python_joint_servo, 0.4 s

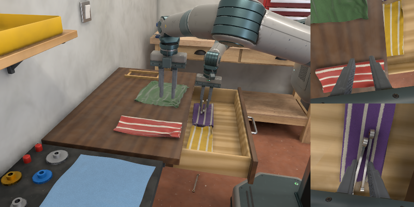R joints 73 47 -93 124 -112 83 -11, 488 -211 710, 6 0 -100, 100 -1 6, 25. L joints 112 30 -113 95 108 -77 -31, 636 162 921, 1 0 -100, -100 0 -1, 34. Torso joints 595. Base. Camera 492 1058 1333, 19 -88 -45, -98 -21 1
right.servo_j([1.270, 0.825, -1.620, 2.166, -1.954, 1.447, -0.194])
right.gripper.move(0.025)
left.servo_j([1.955, 0.530, -1.967, 1.657, 1.881, -1.352, -0.548])
left.gripper.move(0.034)
torso.move(0.595)
base.move(0.000, 0.000, 0.000)

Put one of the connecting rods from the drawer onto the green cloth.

right.servo_j([1.267, 0.815, -1.623, 2.142, -1.949, 1.447, -0.207])
right.gripper.move(0.017)
left.servo_j([1.955, 0.530, -1.967, 1.655, 1.882, -1.353, -0.549])
